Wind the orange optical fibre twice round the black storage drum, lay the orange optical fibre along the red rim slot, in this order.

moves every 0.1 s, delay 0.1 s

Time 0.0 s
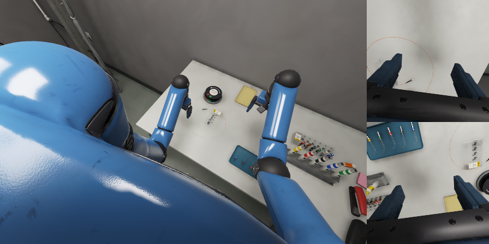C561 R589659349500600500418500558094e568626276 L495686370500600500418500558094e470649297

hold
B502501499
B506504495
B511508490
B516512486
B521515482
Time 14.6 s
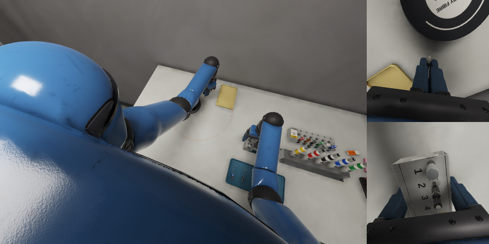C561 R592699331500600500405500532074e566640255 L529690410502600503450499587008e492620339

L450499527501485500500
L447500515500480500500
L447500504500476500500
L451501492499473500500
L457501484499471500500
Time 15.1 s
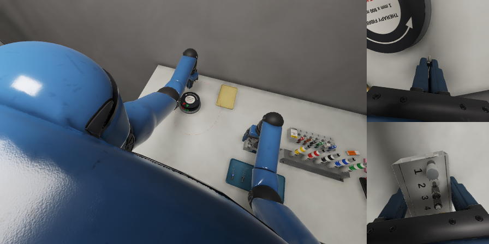C561 R592699331500600500405500532074e566640255 L502689420501600504422499563008e479624339

L461501476499470500500
L465501469498470500500
L472502462498470500500
L479502458498470500500
L488502455498470500500
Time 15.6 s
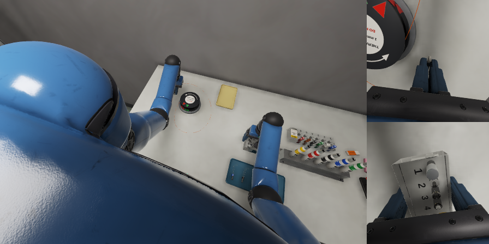C561 R592699331500600500405500532074e566640255 L483690403500600502400500509008e470640321

L497501455498471500500
L506502456499470500500
L512502458499470500500
L518501463499471500500
L522501468499470500500
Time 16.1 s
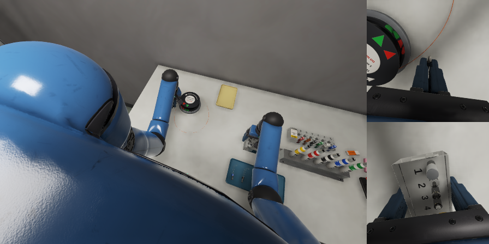C561 R592699331500600500405500532074e566640256 L485691379500600501412500453008e469648301

L525501474500470500500
L526500479500470500500
L528500484500470500500
L529500488500470500500
L530500492499470499500
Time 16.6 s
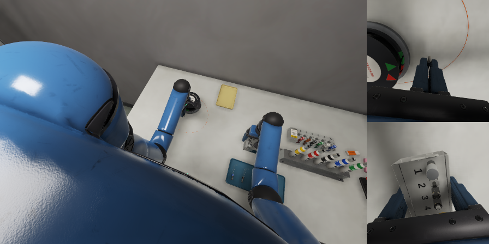C561 R592699331500600500405500532074e566640256 L500692367499600500452500412008e471650295

L531499496500469499500
L531499501500470500500
L531499504500470500500
L530500508500470499500
L529500512500470499500
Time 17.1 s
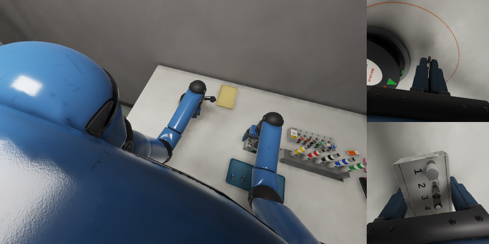C561 R592699331500600500405500532074e566640255 L517691367499600499509499400008e478647301

L528499517500470500500
L527499521501470500500
L525500525501469499500
L523501529501471499500
L520503534501480499500
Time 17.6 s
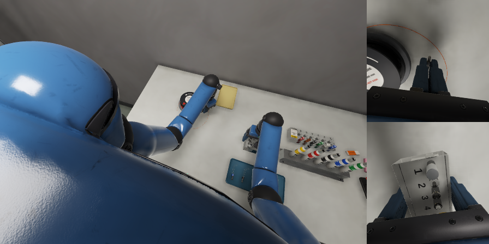C561 R592699331500600500405500532074e566640255 L532692379500600499563500422008e489639315

L516505537502489499500
L510509534501494499500
L505513527500497500500
L501514518500498500500
L499513509
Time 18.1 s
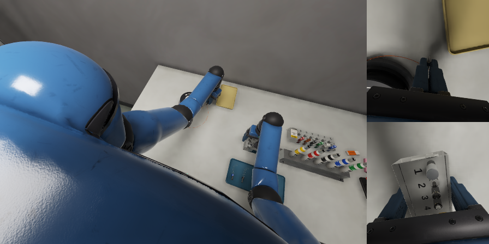C561 R592699331500600500405500532074e566640255 L538697397500600499576500435008e497625330

L499508503
L499502500
hold
hold
L500500499500500500524
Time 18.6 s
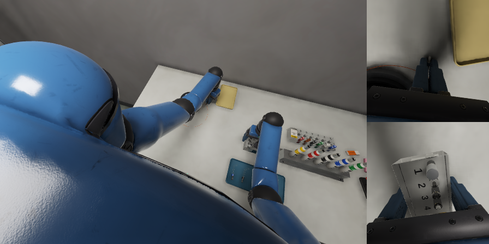C561 R592699331500600500405500532074e566640256 L538700398500600500576500435008e497624332

hold
hold
hold
L499499500
hold
L500498500
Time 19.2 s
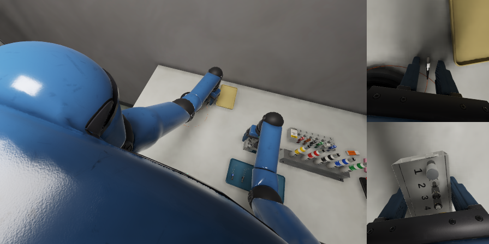C561 R592699331500600500405500532074e566640255 L538700398500600500576500435032e497624332

L500491500
L500485500500504500500
L500489499500524500500
L500496499500544500500
L499499500500553500500
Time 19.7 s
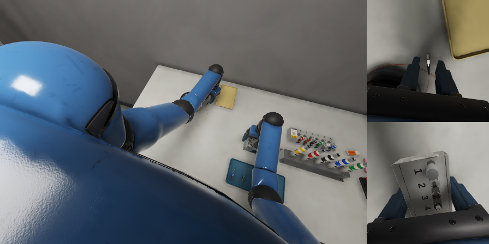C561 R592699331500600500405500532074e566640256 L538696398500600500557500418032e497625331

L500498500500555500500
L500498500500555500500
L500499500500555500500
L499499500500554500500
L500499500500554500500
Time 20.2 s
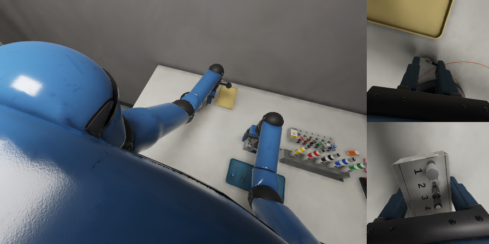C561 R592699331500600500405500532074e566640255 L538696398500600500456500410032e497625331

L500499500500555500500
L500499499500555500500
L499499499500555500500
L499499500500555500500
L500499500500555500500
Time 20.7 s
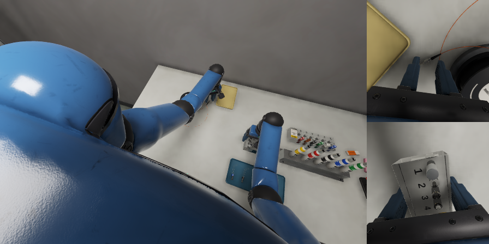C561 R592699331500600500405500532074e566640255 L538696398500600500400500494032e497626330

L500499500500555500500
L500499500500555500500
L500499499500555500500
L500499499500555500500
L499499499500555500500
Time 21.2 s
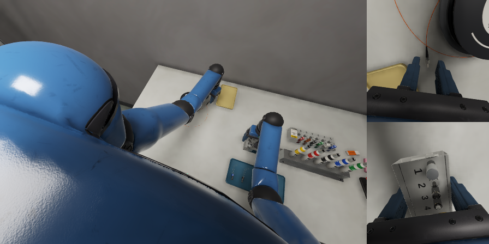C561 R592699331500600500405500532074e566640255 L538695398500600501447500585032e497626330

L499499500500555500500
L500499500500555500500
L500499499500554500500
L500499499500554500500
L500499499500555500500
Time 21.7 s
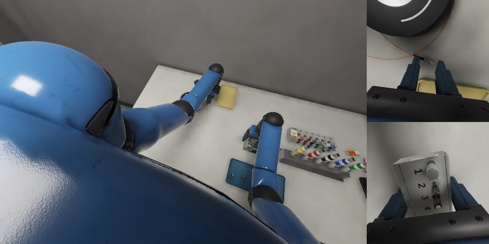C561 R592699331500600500405500532074e566640255 L538695398500600500548500588032e497626330

L500498500500555500500
L499498500500555500500
L499499500500555500500
L500500499500555500500
L500499499500551500500
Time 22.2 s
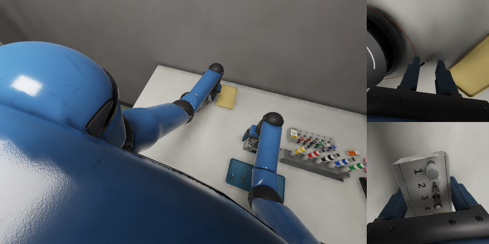C561 R592699331500600500405500532074e566640255 L538695398500600500600500501032e497625331

L500499499500531500500
hold
L499499500500501500500
hold
L500500500
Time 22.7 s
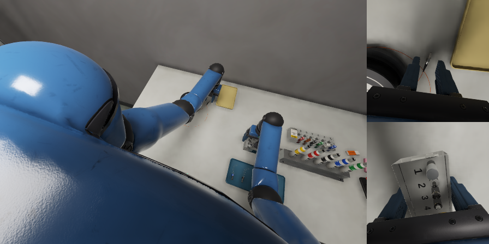C561 R592699331500600500405500532074e566640255 L538695398500600500593500463032e497625331

L500505499500500499500
L500511498
L499513498
L499510498501501500500
L499505499
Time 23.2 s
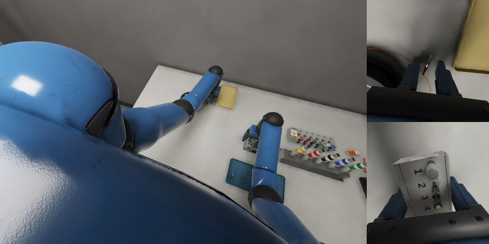C561 R592699331500600500405500532074e566640255 L538700398500600500593499463032e497625331

L500501499500500500500
hold
L500499500500500500468
hold
hold
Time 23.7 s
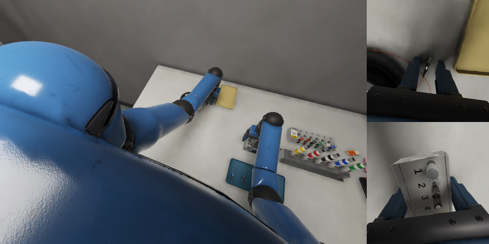C561 R592699331500600500405500532074e566640255 L538700398500600500593500462032e497625331

hold
hold
hold
hold
hold
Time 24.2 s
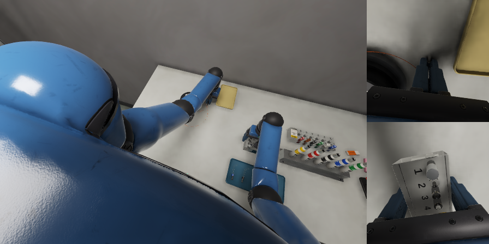C561 R592699331500600500405500532074e566640255 L538700398500600500593500462008e497625331

hold
L500495499
L500491499
L499489499
L499488500
L499492500
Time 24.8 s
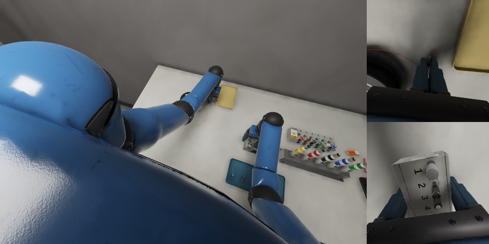C561 R592699331500600500405500532074e566640255 L538697398500600500593500462008e496626330

hold
hold
L495495510501487499500
L489489521501474499500
L485488525501470499500
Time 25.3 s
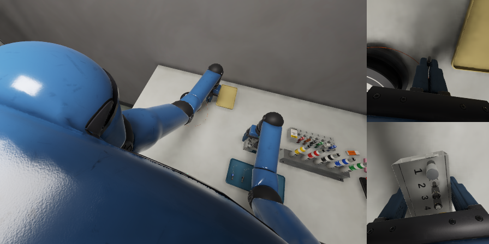C561 R592699331500600500405500532074e566640256 L536694401501600501597499476008e495624333

L484491524502469499500
L483495522502469499500
L481498521501470499500
L478498520501470499500
L476499518500470499500
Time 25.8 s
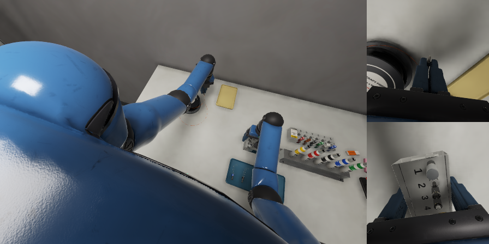C561 R592699331500600500405500532074e566640255 L526691414502600503594497534008e492618340

L473500516500470499500
L471500512500470499500
L470500508500470499500
L470500504500470499500
L470501500499470500500
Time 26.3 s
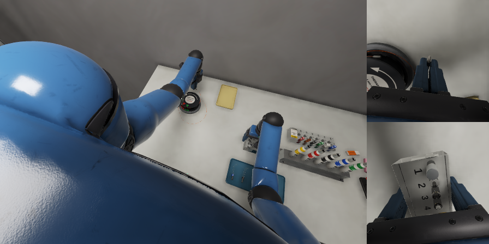C561 R592699331500600500405500532074e566640255 L511691421502600504559496581008e484619343

L471502497499470500500
L472502494499470499500
L472502490499470499500
L471502485499471500500
L470502480499474500500
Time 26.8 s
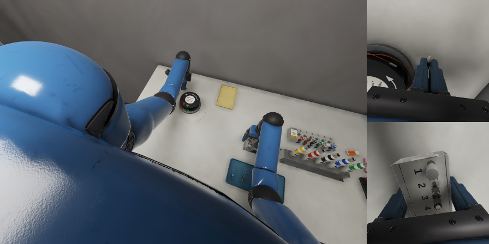C561 R592699331500600500405500532074e566640255 L495692417501600503504497600008e476628336

L468501478499478500500
L468501476499482500500
L468502473498485500500
L468501470498486500500
L469501465499487501500
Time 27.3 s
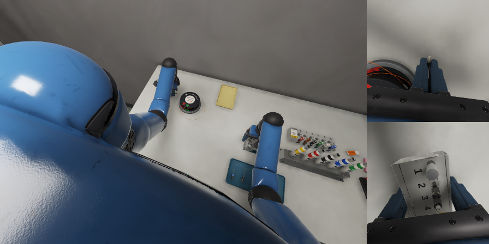C561 R592699331500600500405500532074e566640255 L477693403500600501467499594008e468640321

L471501459499488501500
L474501454499488500500
L476500451499488500500
L476500450499488500500
L476500451499488500500
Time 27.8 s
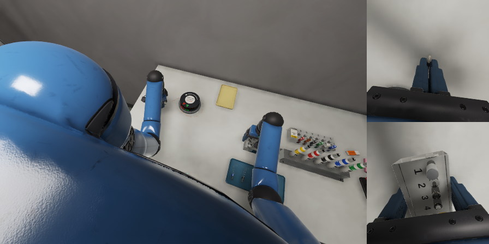C561 R592699331500600500405500532074e566640256 L463693379500600501445500583008e463649297

L477501455500489500500
L480501462500491501500
L486500473499494501500
L491500482499497500500
L494500488
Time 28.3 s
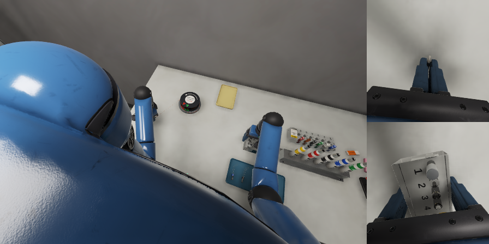C561 R592699331500600500405500532074e566640256 L453694358500600500431500573008e463652280

L494500490500499500500
L494500491500498501500
L494500490
L494501489500499500500
L494502489
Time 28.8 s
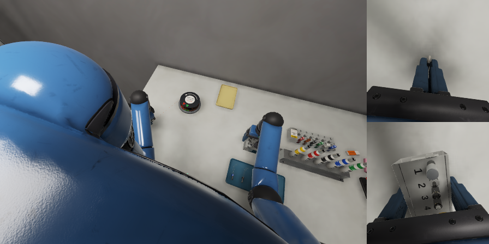C561 R592699331500600500405500532074e566640255 L450694353499600500430499571008e464652275

L497501494500499500500
hold
hold
hold
hold
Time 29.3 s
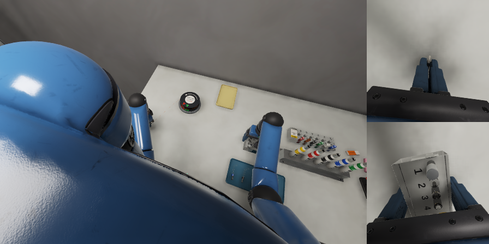C561 R592699331500600500405500532074e566640255 L448694351499600500429499570008e464652273

L511502494500492499500
L524505488500483499500
L531507485500480500500
L533507484500480500500
L534506486500479499500
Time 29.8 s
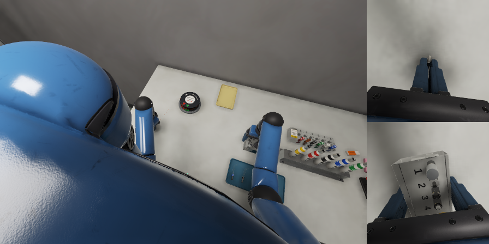C561 R592699331500600500405500532074e566640256 L459697346499600500414499551008e464651266

L536505487500479499500
L537505487500479499500
L537504489500479499500
L539502490500479499500
L541500491500480499500
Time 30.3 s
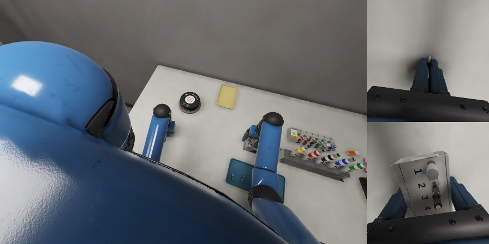C561 R592699331500600500405500532074e566640256 L480700339499600500401499512008e459651262

L542500491500482499500
L542500489499484499500
L539500490499486499500
L537499494500488499500
L534499497500489499500
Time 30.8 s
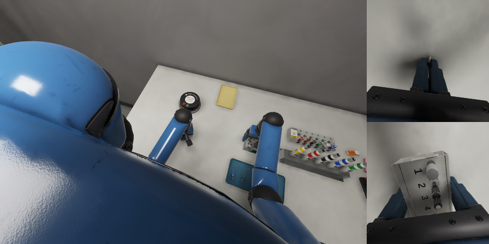C561 R592699331500600500405500532074e566640256 L502700334499600500402499480008e459651269

L532500501500489499500
L530500504500489499500
L527500505500489500500
L524500506500489500500
L523500507500489499500
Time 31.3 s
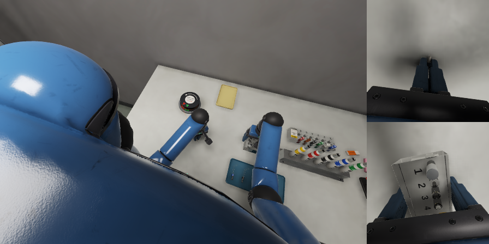C561 R592699331500600500405500532074e566640255 L519700336499600500409500460008e466652279

L521499508500489499500
L519499508500490500500
L517500508500490500500
L514500508500491499500
L508499505500495499500
